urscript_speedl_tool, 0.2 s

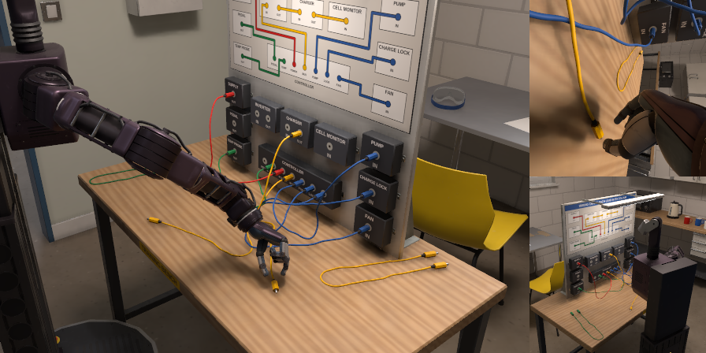R 23 727 956, 5 76 -64, 99 4 12, 16, tips 12 20 104, 12 59 105, 6 37 62, -9 33 56, -18 33 50. Base. Camera 1568, 0 45 89, 100 0 0

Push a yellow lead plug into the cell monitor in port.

speedl(in_tool([0.031, -0.001, 0.087, -0.14, -0.01, 0.03]), a=5)
rq_move(206)
set_thumb([0.000, 0.000, 0.000])
set_index([0.000, 0.000, 0.000])
set_middle([0.000, 0.000, 0.000])
set_ring([0.000, 0.000, 0.000])
set_little([0.000, 0.000, 0.000])
set_base([0.000, 0.000, 0.00])
